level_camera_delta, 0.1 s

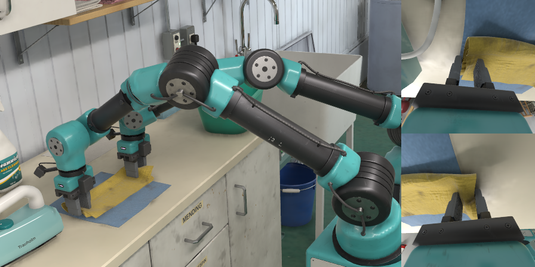R -238 711 1560, -2 100 -4, 50 4 86, 28. L -367 711 1359, 1 100 3, 51 -3 86, 28. Camera 1635, -3 36 93, 100 7 0

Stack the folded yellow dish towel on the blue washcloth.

R506493511501500500505 L495494492500500500505
